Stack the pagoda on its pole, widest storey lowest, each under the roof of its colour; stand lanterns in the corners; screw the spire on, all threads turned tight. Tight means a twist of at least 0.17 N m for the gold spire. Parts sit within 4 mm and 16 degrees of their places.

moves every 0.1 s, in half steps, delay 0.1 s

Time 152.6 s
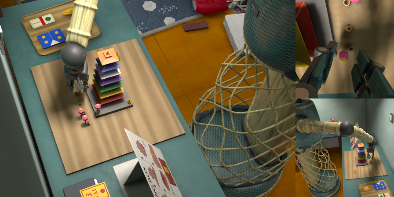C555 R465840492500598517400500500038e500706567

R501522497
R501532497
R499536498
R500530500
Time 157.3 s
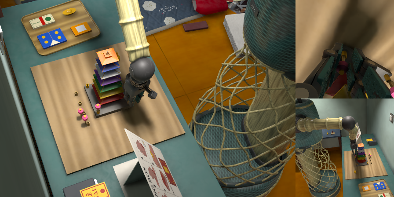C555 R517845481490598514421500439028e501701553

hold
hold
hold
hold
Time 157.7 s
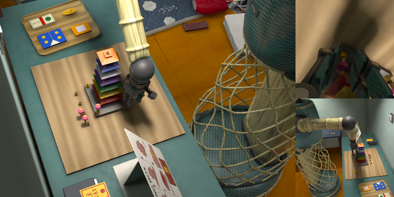C555 R518845481490598514421500439030e501701553

hold
R500484500
R500466500
R499452498
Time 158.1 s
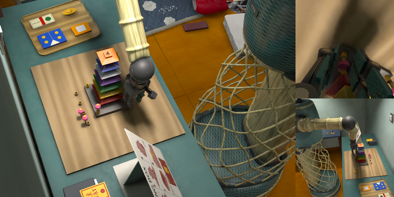C555 R517844481490598514421500439030e501700554

R496448493497500499500
R477450476494502496500
R459462459489506493508
R438476447486508490500e498512526
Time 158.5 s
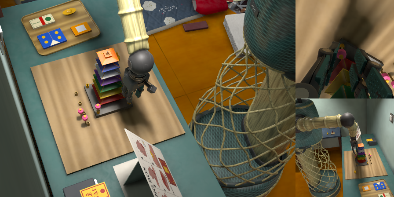C555 R515833479491599512420500440030e501693557

R424486441483508487500
R414496444480508485500
R411504453479508488500
R406512470477510488500
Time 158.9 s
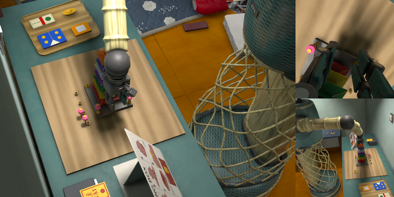C555 R500830466501600500417501445038e501698561

R403520486477510488500
R404530510475510489500
R413536530475510489500
R430536544480508492500
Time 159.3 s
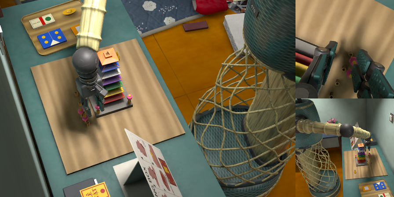C555 R479833462510598483413501451038e501712570

R450534546483508493500
R469526535488506496500
R483516525493502498500
R493506511
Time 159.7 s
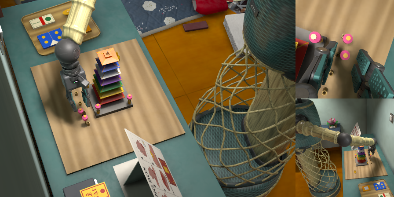C555 R467840471515594471410501456038e503724582

hold
R501500497
hold
R500502500
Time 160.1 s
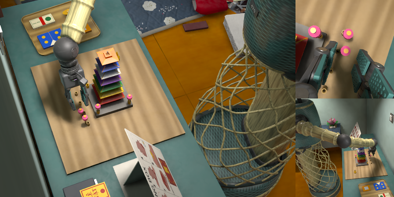C555 R466841472515594469410500456038e503725583

R502510499
R503518497500498500500
R501530497
R499536498500498500500
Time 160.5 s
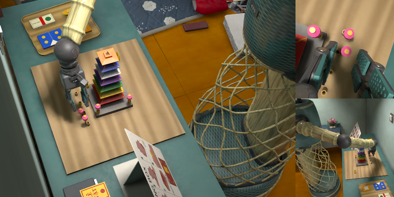C555 R467843472515594470411500455038e503727583

R502532499
R500520500
hold
R502502499
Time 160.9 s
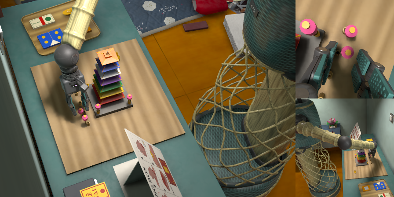C555 R466850472516594470411500454038e504731581

R500500500500500500481
hold
hold
hold
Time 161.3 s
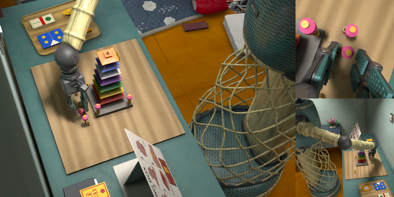C555 R466850472516594470411500454024e504732581

R502500499
hold
hold
R500482500
R501466502
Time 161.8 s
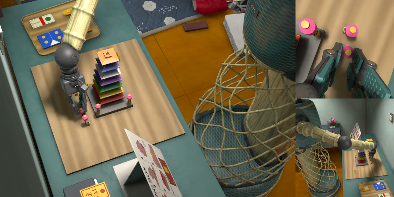C555 R467850472516594470411500454020e504732581

R499454511500498500500
R500454525500494500500
R501466554500490500500
R498482585500486500500
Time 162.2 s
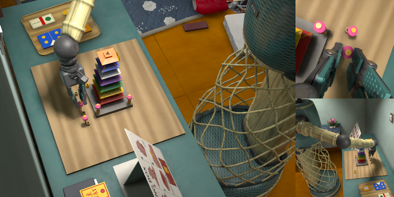C555 R466840478516594470413500451020e504725589

R499492601500486500500
R499494606500486500500
R500496597499488498500
R502496583501490497500
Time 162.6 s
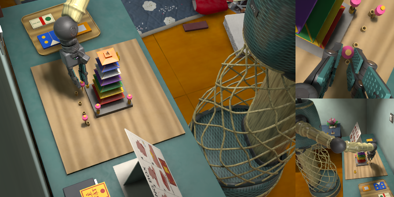C555 R466838498519594471418499443020e508723602

R502498558502494499500
R501498535502496499500
R502500514
hold
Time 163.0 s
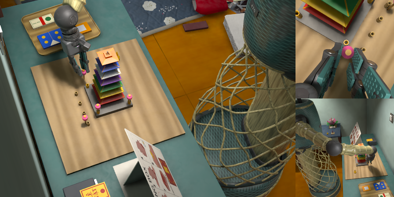C555 R466838510521594473420500439020e511722612

R499500498500500500500
hold
hold
R509502489
R516506478
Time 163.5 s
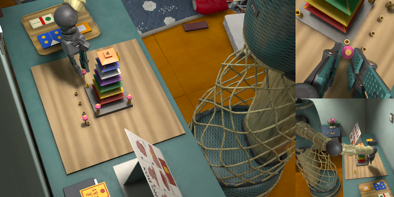C555 R466838510521594473420500439020e511723612

R518514477
R515520480
R509522489
R503522495
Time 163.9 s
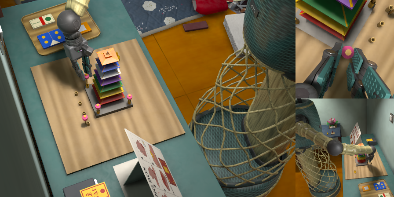C555 R470841505521594473420500439020e510724610

R500520500
R500516500500500500510
R500508500
hold
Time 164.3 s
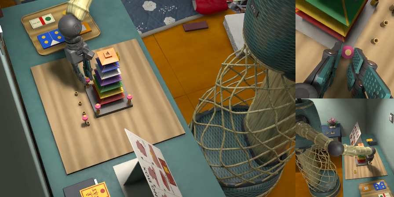C555 R470845505521594473420500439023e510727608

hold
hold
hold
R502482499
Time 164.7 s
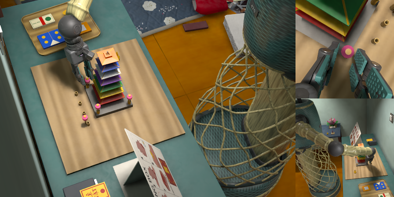C555 R470846505521594473420500439030e510727608

R500462500
R497446499
R493442492500498500500
R479460475500494500500
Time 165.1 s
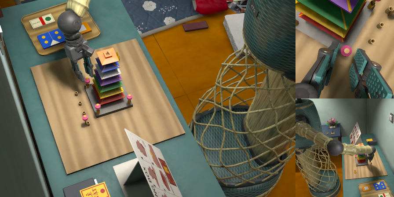C555 R470839505521594473420500440030e510723610

R471486455500492500508
R478508427500490500500
R490518404500490500500
R505520393500492500500
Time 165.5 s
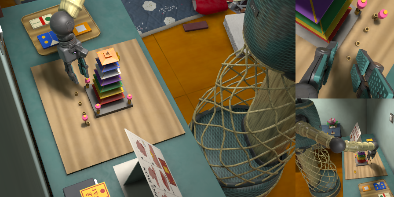C555 R465834495522594474424500435039e507722601

R518520393
R523520404501496502500
R521518417
R516514440
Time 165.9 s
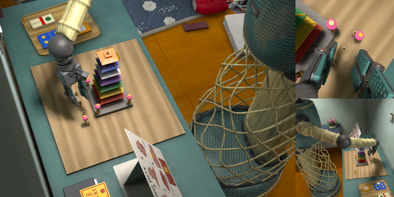C555 R467839473524594475427500431038e503728582

R510508465498498501500
R504502486
hold
hold
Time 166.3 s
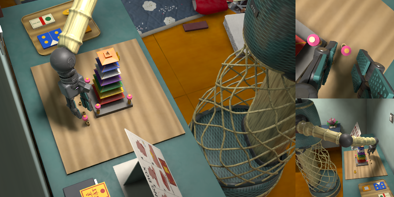C555 R470841464524594475428500430038e503730574

R501508497
R503520495500498500500
R503532497
R500536500
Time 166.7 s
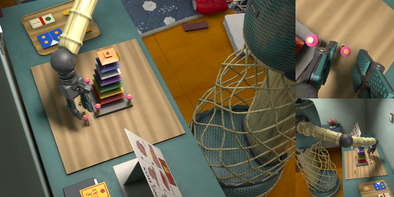C555 R470843464524594475429500430038e503731573

R501530502
R500518500501500502500
R500510500
hold
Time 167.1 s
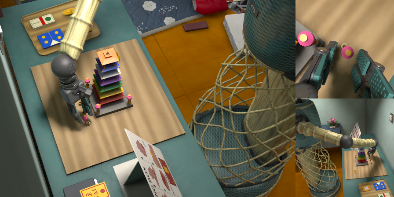C555 R470849464524594475429500430038e503735572

hold
R500498500500500500481
hold
hold
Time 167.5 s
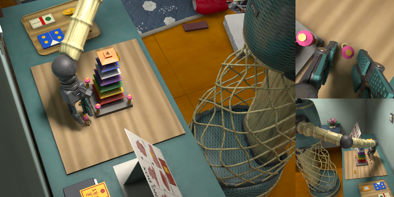C555 R470850464524594475429500430034e503736571

hold
hold
hold
R502484499
R501466502
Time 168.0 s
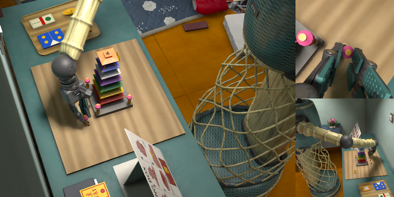C555 R470850464524594475429500430020e503735571

R496448512500504500500
R492442526500508500500
R485440551500514500500
R481444576499522498500e507448580
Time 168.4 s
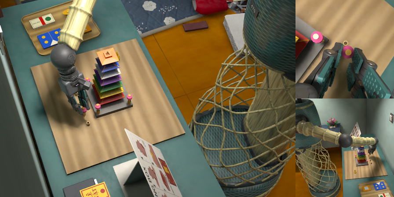C555 R469839468522594474426499433020e503729577

R486452591499524498500
R492460597500526500500
R505470599500526500500
R515476598499526498500
